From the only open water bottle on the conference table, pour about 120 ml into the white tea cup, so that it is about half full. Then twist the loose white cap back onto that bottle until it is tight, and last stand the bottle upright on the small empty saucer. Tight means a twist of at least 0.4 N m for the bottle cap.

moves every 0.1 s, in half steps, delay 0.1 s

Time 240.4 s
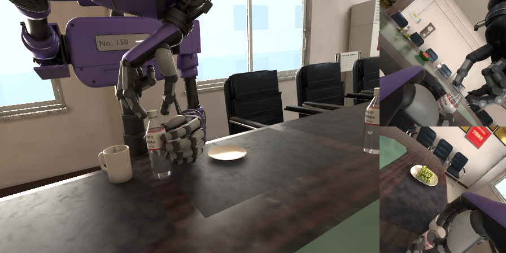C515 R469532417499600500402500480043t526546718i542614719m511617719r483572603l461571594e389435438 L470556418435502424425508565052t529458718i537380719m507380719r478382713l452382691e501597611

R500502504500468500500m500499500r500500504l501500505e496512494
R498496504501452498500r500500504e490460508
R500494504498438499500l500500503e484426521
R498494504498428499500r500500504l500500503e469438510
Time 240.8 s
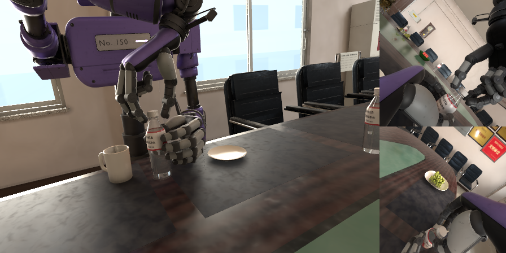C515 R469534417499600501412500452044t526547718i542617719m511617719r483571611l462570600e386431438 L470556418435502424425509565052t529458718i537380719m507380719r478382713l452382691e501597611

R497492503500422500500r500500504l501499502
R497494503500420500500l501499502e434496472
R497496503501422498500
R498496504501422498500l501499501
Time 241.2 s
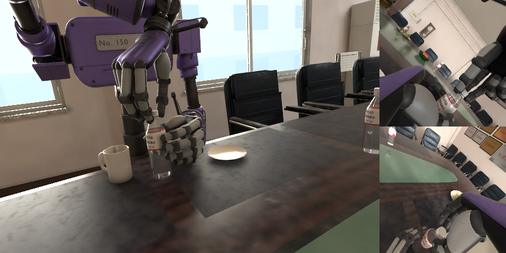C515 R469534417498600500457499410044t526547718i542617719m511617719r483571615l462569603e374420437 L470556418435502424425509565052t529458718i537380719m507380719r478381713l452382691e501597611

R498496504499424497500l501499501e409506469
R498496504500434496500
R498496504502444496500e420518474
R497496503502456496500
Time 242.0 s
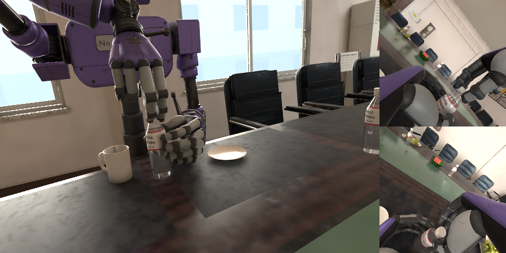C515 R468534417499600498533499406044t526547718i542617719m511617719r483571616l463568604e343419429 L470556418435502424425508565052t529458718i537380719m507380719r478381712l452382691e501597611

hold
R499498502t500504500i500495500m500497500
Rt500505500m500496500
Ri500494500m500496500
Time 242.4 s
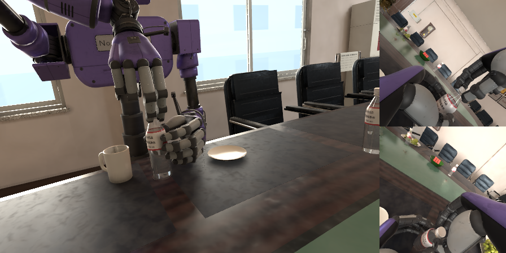C515 R468534417500600499532499405039t526549718i542614720m511615719r483571616l463568604e343420429 L471556418435502424425508565052t528458718i537380719m507380719r478381712l452382691e501597611

Rt500504500i500495500m500496500
Rt500504500i500494500m500496500
Rt500504500i500494500m500496500
Rt500499500i500494500m500496500
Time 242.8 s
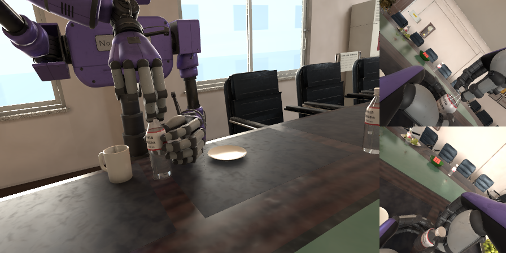C515 R468534417500600499532499405028t527554718i542607720m511610719r483571616l463568604e343420429 L471556418435502424425508565052t529458718i537380719m507380719r478381712l452382691e501597611

Ri500494500m500496500
Ri499500500m500496501
Ri499501499m500496500
Rm500495500
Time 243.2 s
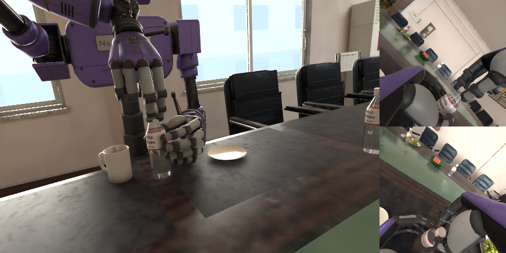C515 R469534417500600499532499405026t526552718i542604720m511605720r483571616l463568604e343420429 L471556418435502424425508565052t528458718i537380719m507380719r478381712l452382691e501597611

Rt500506499i500495499m500497499
Rt501517496i499490498m500493497r500500496l500501497
Rt502527492i498486496m499489494r500500495l501501495
Rt502522493i498489496m499490495r500500495
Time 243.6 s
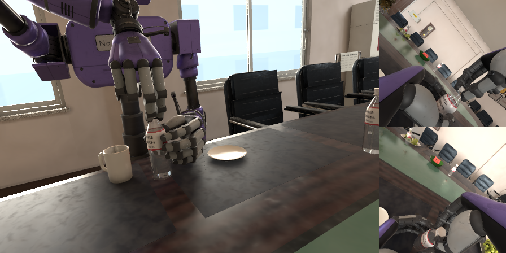C515 R468534417500600499532499405022t526554717i542602719m511603719r483571613l463569602e343420429 L471556418435502424425509565052t528459718i537380719m507380719r478381712l452382691e501597612

Rt502519495i498490497m499491496r500500495l501501496
Rr500501495l501501496
Rr500501495l501501496
Rr499501495l500501496
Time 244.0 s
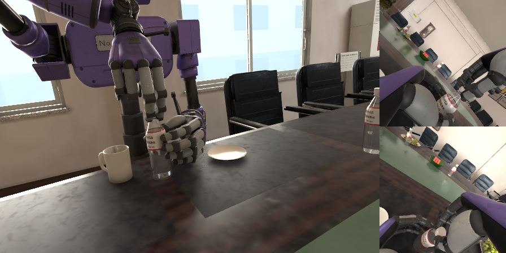C515 R468534417500600499532499405021t526555717i542601720m510603719r483571607l463571596e343420429 L471556418435502424425508565052t528459718i537380719m507380719r478381712l452382691e501597611

R501498503500502500500r499501495l500501496
R501498503500514500500
R498498504502526501500r500501496l500501496e545506503
R498498504502540501500t502522494i497489496m500490496r500502497
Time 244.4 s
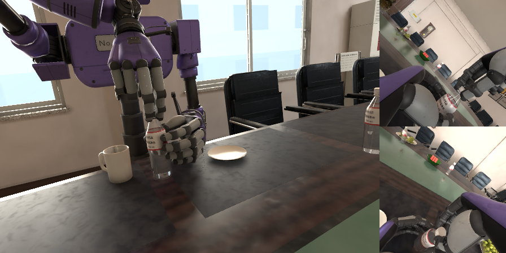C515 R469534417500600499525499403021t526555717i542601720m510603719r483572602l462572592e344420429 L471556418435502424425508565052t528459718i537380719m507380719r478381712l452382691e501597611

R501498503499554502500t502525492i497487495m500489495l500501498
R501500503498562504500t503528491i497486495m500487494r499503498e598512517
R503498503500564504500
R500498504500566504500 Lt501469492r500502500
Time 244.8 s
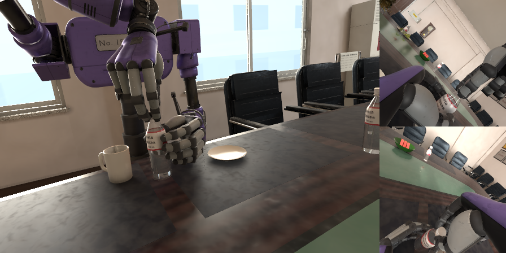C515 R469534417502600500483500401021t526555717i541601719m511603719r482574598l462573589e358418432 L471556418435502424425508565052t528458718i537380719m507380719r478381712l452382691e501597612

R501498503500566504500e595530519
R503498503500566504500
R502498505500564504500
R500498504500564504500e575546515
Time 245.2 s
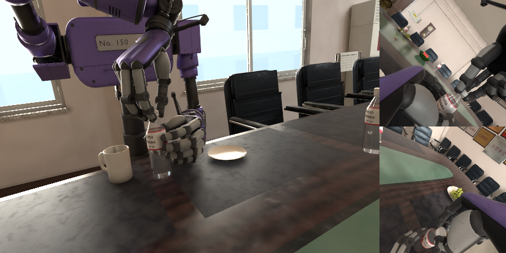C515 R469534417501600500436500423021t525555717i542601719m511603719r482575598l461573589e375422436 L471556418435502424424508565052t528458718i537380719m507380720r478381713l452382691e500597611

R499498502501566503500
R501498503502566501500e553584494
R500498504502564501500t510527492m498484493e543598487
R497502503502556501500e541562501
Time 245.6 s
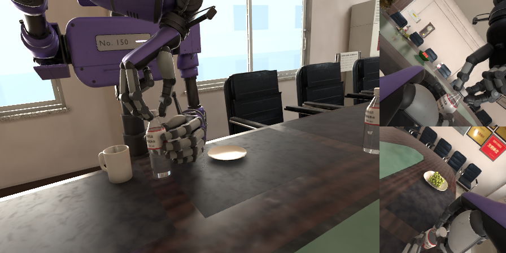C515 R469534417499600500406499465020t518556716i542599719m512606720r482575598l461573589e386431438 L471555418434502425425509566052t528458718i537380719m507380720r478381713l452382691e502597611

R498502504502548501500t515526493e542508524
R498498508501538498500e554460545
R500498504501528498500t515526492i497491496m499482492e552448555
R499496502501516498500e539478535
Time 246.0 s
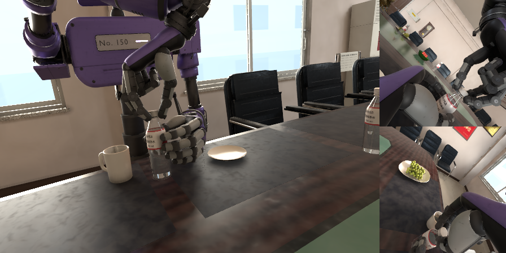C515 R468534417498600500400498498019t520556717i541596718m511606720r482575598l461573589e394431443 L470555419434501425425509566052t528458718i537380719m507379720r478380713l452382691e503597612

hold
hold
Rt515527492i498492497 L500498500500496500500
hold
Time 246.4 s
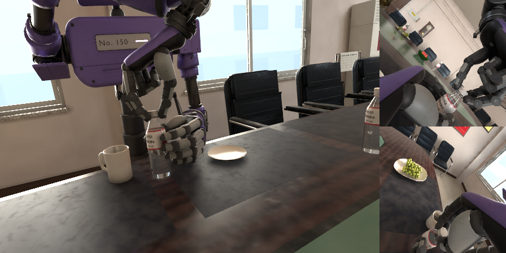C515 R468534417499600501400499502019t520556717i541597718m510606720r482575598l461573589e397424447 L470555418433501425426509566052t528458717i537379719m507379720r478380713l452382691e504596611

Rt516527492
Rt512521494i498494498m500486494 Lt503470493i499518496r500504499
Rt504507498i499498499m500495498
Rt500499500i500501500m500501500l500500501
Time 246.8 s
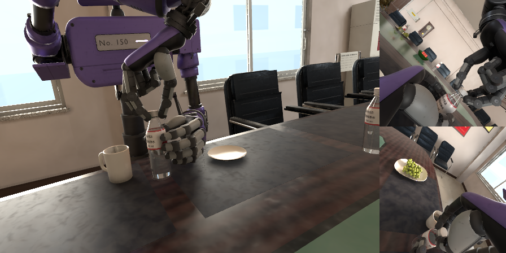C515 R469534417499600501400499502019t521556717i541597718m511606720r482575598l461573589e396424447 L470555418433501425426509566052t528458718i537379719m507379720r478380713l452382691e504596611

Rt500498500i500502500m499502500l500500501
Rt500497500i500504500m500503500l501500500
Rt500497500i500504500m500503500l501500500
Rt503493500i500514500m500507499r501496505l501497506
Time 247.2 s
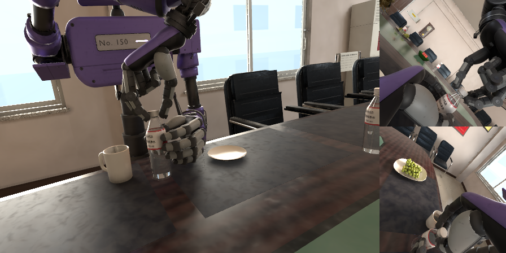C515 R469534417499600501400499503027t520552717i541601718m510610720r482575598l461573589e396424447 L471556418434501425425509566052t528458718i537380719m507379720r478381713l452382691e502596612

Rt505495501i500516501m500505499r500496511l500499506
Rt505499501r500499508l502497510
Ri500503501r500499505l501499505
Rm501500500r500500504
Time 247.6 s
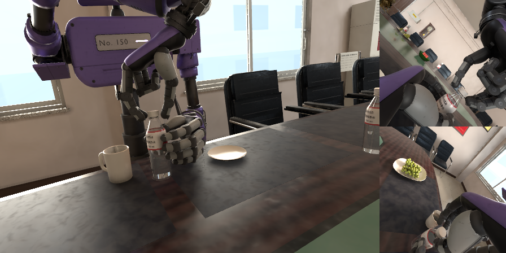C515 R469534417499600501400499503042t525548718i541617719m510615719r483572608l462570598e396424447 L471556418435501424425509565052t529458718i537379720m507379720r478381713l452382691e501597612

Rl500500503
Ri500499500r500500504
Rr500500504l501500503
Rl501499502
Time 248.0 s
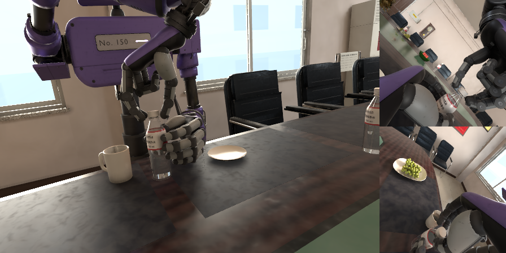C515 R469534417499600501400499503040t526549718i541615719m511615719r483571612l462570602e396424447 L471556418435501424425509565052t528458718i537379720m507379720r478381713l452382691e501597612

Rr500500502
Rl501499501
hold
hold
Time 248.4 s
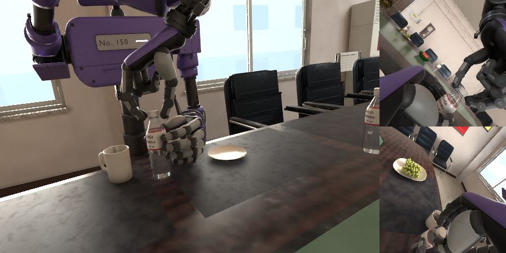C515 R469534417499600501400499503040t526549718i541615719m511615719r483571615l463568604e396424447 L471556418435501424425509565052t528458718i537379720m507379720r478381713l452382691e501597612

hold
R497498505500484500500e505524494
R498498508500466500500e492528483
R497498507498450499500e482540467
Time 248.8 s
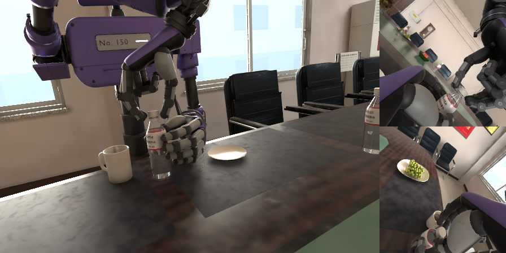C515 R468534417499600501400499494040t526549718i541615719m511615719r483571615l463568604e396424447 L471556418435501424425509565052t529458718i537379720m507380720r478381713l452382691e500597612

R498498504498438499500e465550455
R499500502500430500500e459540459
R499500502500428500500
R500500504498434499500
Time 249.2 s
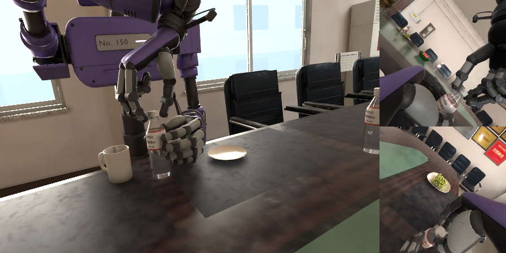C515 R468534417499600501416499446040t526549718i541615719m511615719r483571615l463568604e386428439 L471556418435501424425509565052t529458718i537379720m507380720r478381713l452382691e501597612

R500496504498444499500
R498496504498458499500
R499496502500470500500
R498498504501484498500
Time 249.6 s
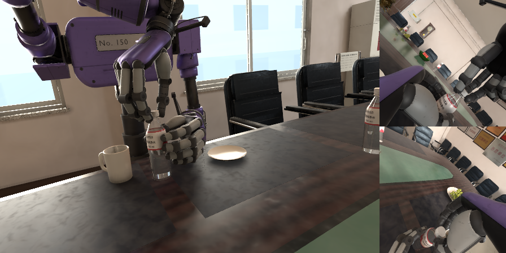C515 R468534418499600499444499417040t526549718i541615719m511615719r483571615l463568604e376424436 L471556418435501424425509565052t529458718i537379720m507380720r478381713l452382691e501597611

hold
hold
hold
Rt501505500i500497500m500496500
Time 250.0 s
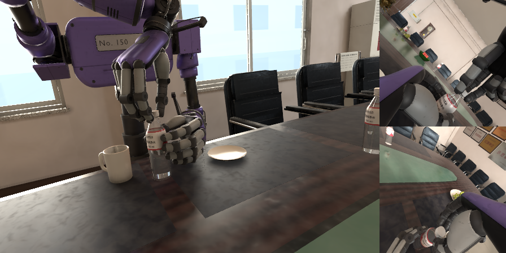C515 R468534418500600500448500415040t526549718i541615719m511615719r483571615l463568604e373423435 L471556418435501424425509565052t529458718i537379720m507380720r478381713l452382691e501597612

Ri500496500m500495500
Rt500505500i500496500m500495500
Rt500504500i500496500m500495500
Rt500500499i500496500m500495500
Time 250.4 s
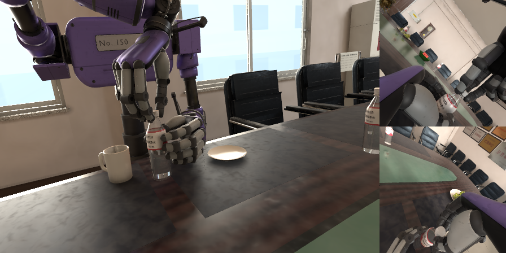C515 R468534418499600500448500415030t526554718i541611719m511610719r483571615l463568604e373423435 L471556418435501424425509565052t529458718i537379720m507380720r478381713l452382691e501597612

R499498502t500499500i500496500m500495500
Ri500496500m500495500
Ri500496500m499500500
Ri500496500m500501500
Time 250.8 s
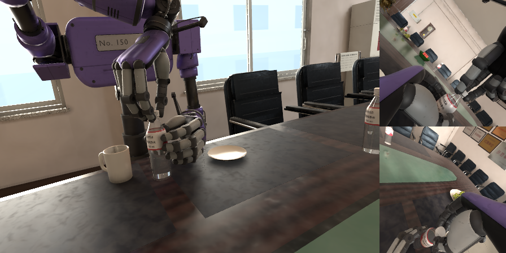C515 R468534418499600500448500415026t526553718i541606719m511604720r483571615l463568604e373423435 L471556418435501424425509565052t529458718i537379720m507380720r478381713l452382691e501597612

Rt501506499i500499500m500497499
Rt501515496i499495498m500492497r500500496l500501496
Rt501515496r500500495l501501495
Rt501516496i499493498m499492497r500500495
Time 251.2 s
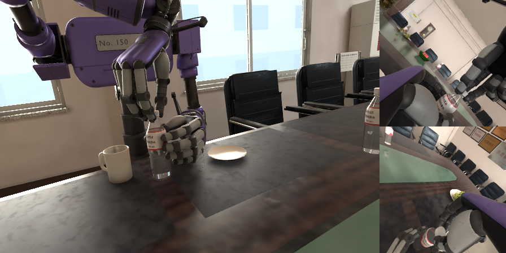C515 R468534418499600500448500415023t526555717i541605719m511604719r483571613l463569602e373423435 L471556418435501424425509565052t529458718i537379720m507380720r478381713l452382691e501597612

Rt502518495i498491497m499491496r500500495l501501496
Rt502519495m499490496r500501495l501501496
Rt502520495i498490497r500501495l501501496
Rr499501495l500501496
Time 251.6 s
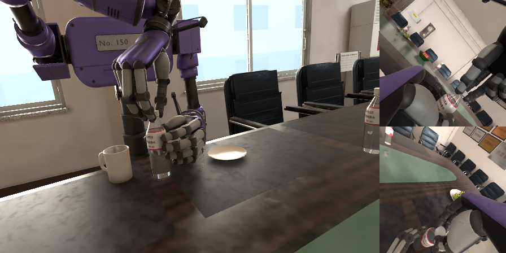C515 R468534418499600500448499415022t526556717i541605719m510603719r483571606l463570596e373423435 L471556418435501424425509565052t529458718i537379720m507380720r478381713l452382691e501597611

R499498502500502500500r499501495l500501496
R499498502500512500500e523516502 Lm500510496r500502500
R498498504500524500500r500502496l500501497
R500498504500538500500t502521494i498489497m500490496l500501497
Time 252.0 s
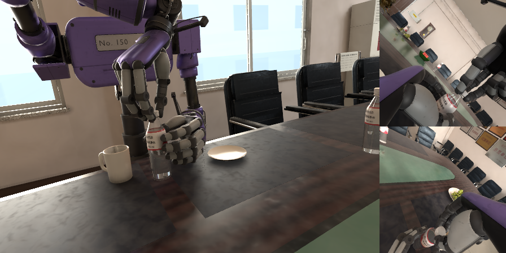C515 R468534417500600500442500418021t525556717i541605719m510603719r483572601l462572592e374423436 L471556418435501424425509565052t529458718i537379720m507380720r478381713l452382691e501597611

R499500502499548502500t504524493i498488496m500488495r500502498l500501498
R499500502501554503500t506526492i498487496m500486495r499503499e562530518
R500498504502556501500t509528491i498488495m499485493e559542512
R500498504500552500500t512527492m499484493r499502499e541574492
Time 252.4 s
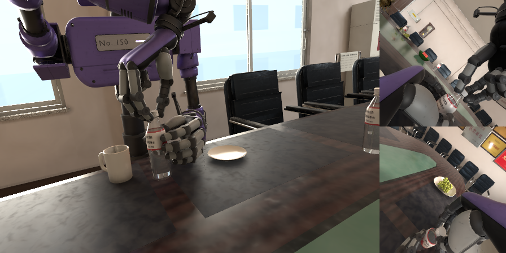C515 R469534417499600500416499446020t518557717i542602719m511605720r482575598l461573589e383426438 L470556418434501425425509566052t528458718i537380720m507380720r478381713l452382691e502597611

R498500504500546500500t515527492i497490496m499482492e532590484
R497500503500536500500t518527492
R498498504500526500500i496488496m499485494e524530505
R500498504501514498500
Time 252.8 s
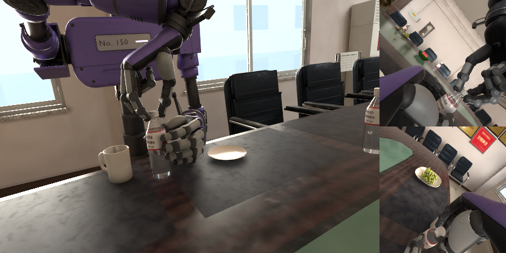C515 R468534418499600500403499475018t517558716i542603718m511603719r482576598l461573589e388438437 L470556418434501425425509566052t529458718i537379720m506380720r478381713l452382691e503597611

Rt519527492
hold
hold
Rt515521494i497490497m499489495
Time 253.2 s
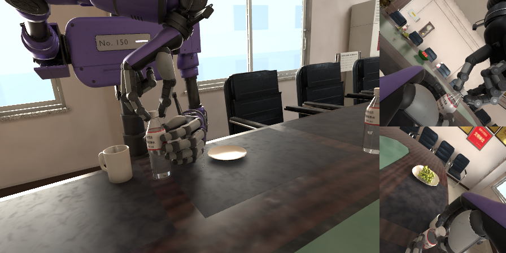C515 R469534418499600500403499477019t518558717i542603718m511603719r482576598l461573589e389437437 L470556418434501425426509566052t529458718i537379720m506380720r478381713l452382691e503597611

R498498504t505507498i499497499m500496498
Rt499499500i500501500m500501500l500500501
Rt500498500i500502500m500502500l500500501
Rt501497500i500503500m500503500l501500500
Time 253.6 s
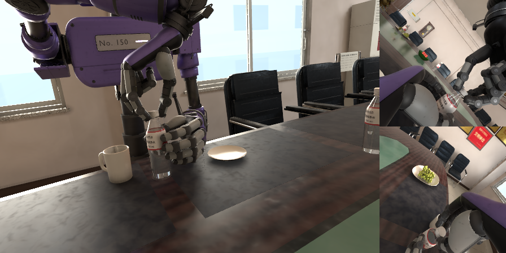C515 R469534418499600500403499477022t517556717i542604719m511604720r482576598l461573589e389437437 L471556418434501425425509566052t529458718i537379720m506380720r478381713l452382691e503597611

Rt501497500i500504500m500504500l501500500
Rt505491501i500511500m500511500r501496505l502497506
Rt506494501r500498505l501499506
Rt506496501i499506501r500497511l501499507
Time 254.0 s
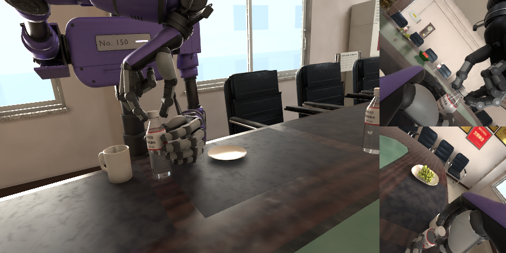C515 R469534418499600500402499478037t520549717i542613719m511613720r483573601l462571593e389437437 L471556418435501424425509565052t529458718i536379720m506380719r478381713l452382691e501597611

Rt504500500r500499507l500499506
Rr500499504l500499505
Rr500500504l501500503
Rl501500503
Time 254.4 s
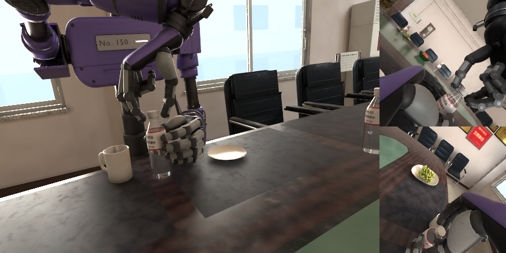C515 R469534418499600500402499478042t526548717i541616720m511616720r483572609l461570600e389437437 L471556418435501424425509565052t529458718i536379720m506380719r478381713l452382691e501597611

Rr500500504
Rr500499503l501499502
R499494502
R498478504500498500500r500499502l501499501e512498508
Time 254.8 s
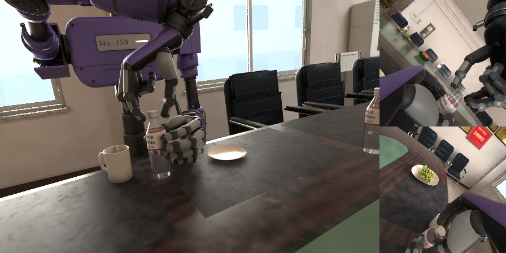C515 R469534418499600500402499478042t526548717i541616720m511616720r483571614l462569603e389437437 L471556418435501424425509565052t529458718i536379720m506380719r478381713l452382691e501597612

R498456504500492500500l501499501e510482511
R491432505500486500500e497464512
R482422505500478500500e486442516
R457438507500466500500e458418516 Lt501470492m501509497r501503500
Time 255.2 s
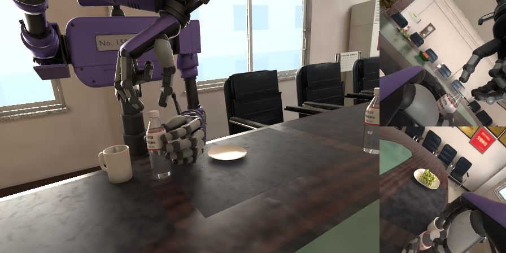C515 R468523418499600500405500470042t526548717i541616720m511616720r483570616l463568604e387430439 L471556418435501424425509565052t529458718i536379720m506380719r478381713l452382691e501597612

R431462510500456500500e431410512 L498494504
R416476514500450500500e410432498 L506480507
R413476513501450503500e401460485 L516462509
R413478513502454505500e401480481 L534448518502502501500
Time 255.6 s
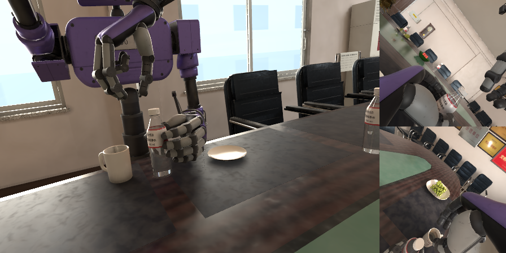C515 R453516420501600499422500438042t526548717i541616720m511616720r483570616l463568604e369408441 L472553419435501424424509565052t529458718i537380720m507380719r478382713l452382691e501597612

R413478513502460505500e400490483 L550442525500504500500
R407478515502474505500e405496487 L569460532499508497500
R404478513503488503500e414500491 L580482537499510497500
R410480514505496504500 L587496540498510499500e642460526
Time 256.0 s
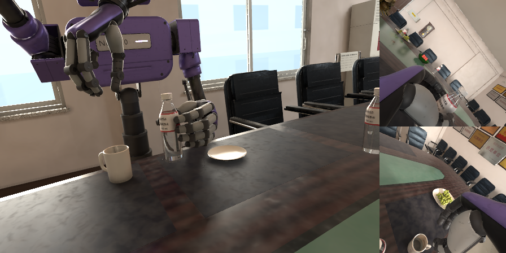C515 R433512422501600498443499418042t526548717i541616720m511616720r483570616l463568604e342401439 L484544425432502426427508567052t529458718i537380720m507380719r478382713l452382691e517595613

R417480513504496506500 L585496541498510499500e634452529
R431484510502498505500 L584498538498508499500e636442530
R455488506502500505500 L584496538498508499500e630434529
R474494504 L584500538500508500500e615432529
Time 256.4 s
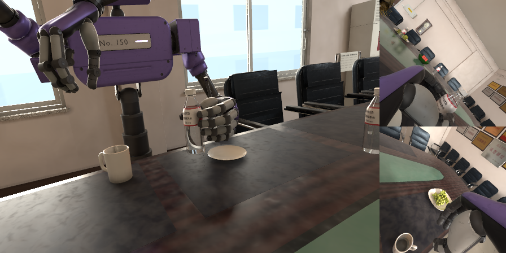C515 R416508424502600499447500415042t526548717i541616720m511616720r483570616l463568604e321399440 L502544433428501431431508572052t529458718i537380720m507380719r478382713l452382691e545585623

R490496502 L585500539500508500500e610426529
L582504538501508498500e611418527
L573520533501506498500e605412520
L562534528
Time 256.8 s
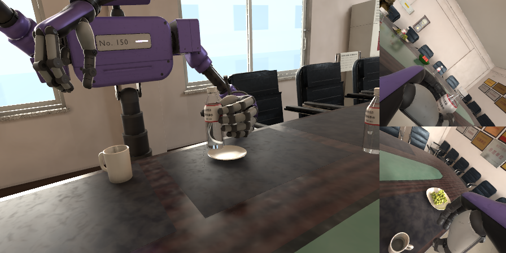C515 R414508424500600500446500416042t526548717i541616720m511616720r483570616l463568604e318399441 L519545442423501436436508576052t529458718i537380720m507380719r479382713l452382691e569569633

L543534522
L522524515
L508512506r500504499
hold
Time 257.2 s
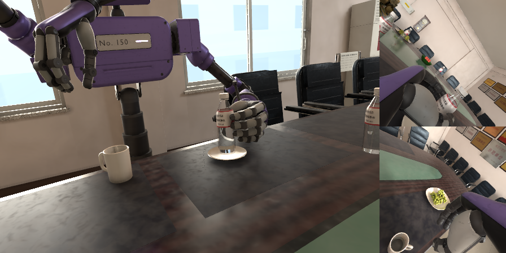C515 R414508424499600500446499416042t526548717i541616720m511616720r483570616l463568604e319399441 L527552446423501436437509577052t529458718i537380720m507380719r478382713l452382691e581557638

hold
hold
hold
L497502503
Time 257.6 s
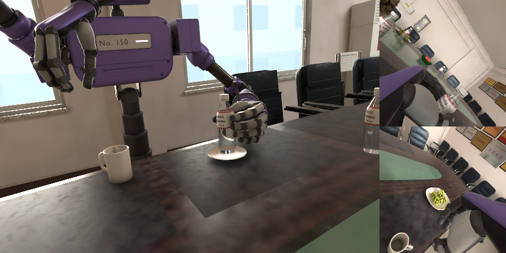C515 R414508424499600500446499416042t526548717i541616720m511616720r483570616l463568604e319399441 L527552446423501436437508577052t529458718i537380720m507380719r478382713l452382691e581556638

L497508503500502500500
L497512503
L499508502
L498504504502500501500
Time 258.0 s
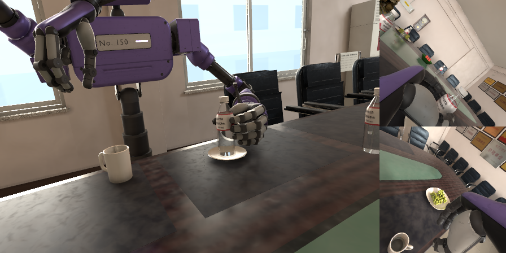C515 R414508424499600500446499416042t526548717i541616720m511616720r483570616l463568604e319399441 L527554446422501437437508577052t529458718i537380720m507380719r478382713l452382691e582555638

hold
hold
hold
L497500501t500473494i500517496m500508498r500503499
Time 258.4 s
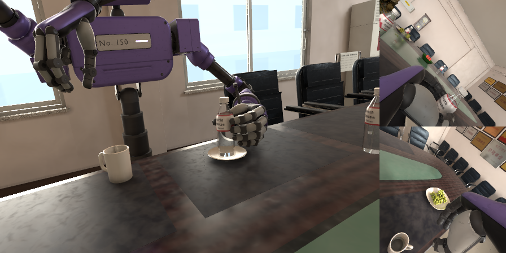C515 R414508424499600500446499416042t526548717i541616720m511616720r483570616l463568604e319399441 L527555446422501437437508577052t529458718i537380720m507380719r478382713l452382691e582555638

Lt500488498i500508499m500503499r500501500
Lt500501500i500499500m500499500r500499500
Lt500501500i500498500m500498500r500498500l500498500
L498498504t500502500i500497500m500497500r500497500l500496500
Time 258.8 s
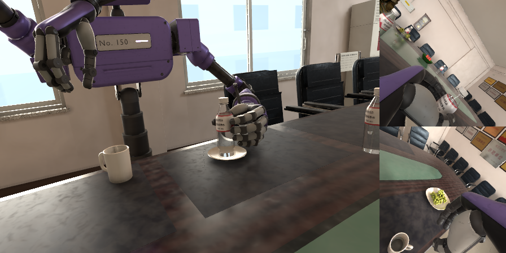C515 R414508424499600500446499416042t526548717i541616720m511616720r483570616l463568604e319399441 L527555446422501437437508577056t529461718i537378720m507379720r478381713l452382691e582555638

Lt500503500i500497500m500497500r500496500l500495500
Lt498508499i500492499m500491499r501492500l500485500
Lt498515499i500482499m500484499r500483500l500481500
Lt498520500i500476499m500480500r500476500l500474500
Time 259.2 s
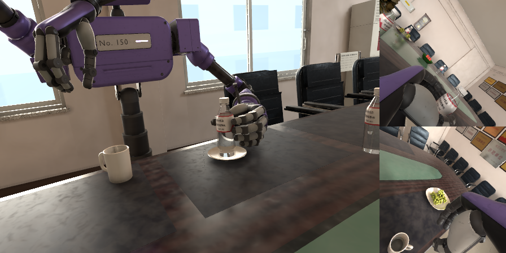C515 R414508424499600500446499416042t526548717i541616720m511616720r483570616l463568604e319399441 L527555446422501437437507577070t528467718i537370719m507371719r479373713l452370692e582555638

Li500484500m500485500
Lt499507500i500495500
hold
hold
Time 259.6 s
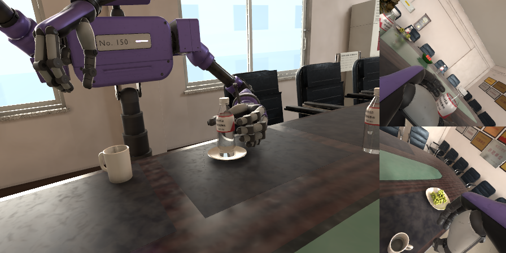C515 R414508424499600500446499416042t526548717i541616720m511616720r483570616l463568604e319399441 L527555446422501437437508577105t527483718i537351719m507353719r478352713l452348691e582555638

hold
hold
hold
hold
